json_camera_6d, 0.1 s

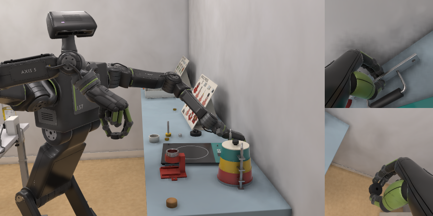R -129 68 973, 3 97 25, 98 1 -19, 21, tips 15 27 124, 24 63 126, 6 64 125, -11 43 56, -22 42 51. L 364 218 1651, 23 93 28, -97 25 -1, 0, tips 16 -41 122, 23 -55 124, 7 -56 124, -10 -40 59, -21 -40 53. Base. Camera 664, -3 -97 -26
{"right": {"position": [-0.129, 0.068, 0.973], "rotation": [0.187, -0.249, 0.950, 0.982, 0.013, -0.189], "gripper": 0.021, "thumb": [0.015, 0.027, 0.124], "index": [0.024, 0.063, 0.126], "middle": [0.006, 0.064, 0.125], "ring": [-0.011, 0.043, 0.056], "little": [-0.022, 0.042, 0.051]}, "left": {"position": [0.364, 0.218, 1.651], "rotation": [0.079, 0.272, -0.959, -0.969, 0.247, -0.010], "gripper": 0.000, "thumb": [0.016, -0.041, 0.122], "index": [0.023, -0.055, 0.124], "middle": [0.007, -0.056, 0.124], "ring": [-0.010, -0.040, 0.059], "little": [-0.021, -0.040, 0.053]}, "base": [0.000, 0.000, 0.000]}

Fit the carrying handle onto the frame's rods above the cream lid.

{"right": {"position": [-0.129, 0.068, 0.973], "rotation": [0.187, -0.249, 0.950, 0.982, 0.013, -0.189], "gripper": 0.007, "thumb": [0.017, 0.047, 0.118], "index": [0.022, 0.053, 0.122], "middle": [0.006, 0.055, 0.122], "ring": [-0.010, 0.042, 0.056], "little": [-0.022, 0.041, 0.051]}, "left": {"position": [0.364, 0.218, 1.651], "rotation": [0.079, 0.272, -0.959, -0.969, 0.246, -0.010], "gripper": 0.000, "thumb": [0.018, -0.061, 0.113], "index": [0.021, -0.044, 0.119], "middle": [0.006, -0.045, 0.119], "ring": [-0.010, -0.041, 0.057], "little": [-0.021, -0.040, 0.053]}, "base": [0.000, 0.000, 0.000]}
